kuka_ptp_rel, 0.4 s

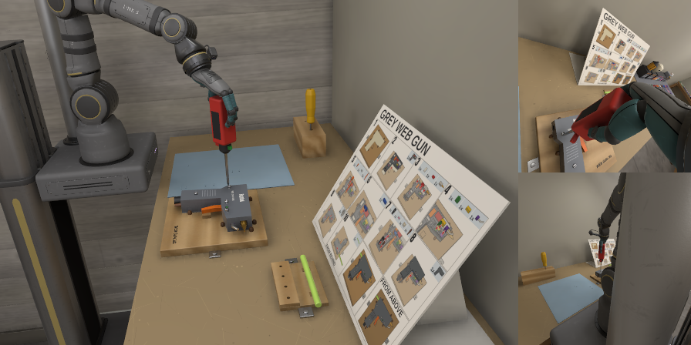R joints 6 -7 -25 117 -23 37 35, 395 -236 223, 1 4 -100, 61 -79 -2, 36, tips 12 17 105, 18 66 105, 4 66 106. Torso joints 579. Base. Camera 399 -1211 535, 7 90 -42, 99 -10 -6

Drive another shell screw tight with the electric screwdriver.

PTP_REL {A1 -0.04, A2 -0.22, A3 0.07, A4 -0.40, A5 0.09, A6 0.59, A7 -0.16}
GRIP(20.6)
